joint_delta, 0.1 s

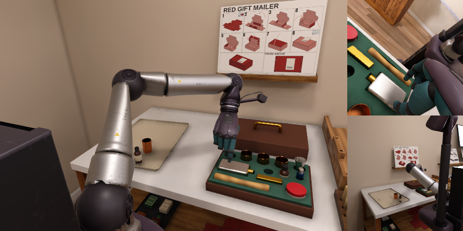R joints -21 58 -73 77 24 104 122, 455 -185 99, 0 0 -100, -99 -11 0, 31, tips 15 15 124, 15 79 126, 6 43 74, -10 40 66, -21 39 59. Torso joints 569. Base. Camera -203 -313 521, 82 42 -39, 42 -90 -7

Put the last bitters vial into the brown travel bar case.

R402454484550442458437488t500509500i500492500m500500500r500500500l500500500 B500500500
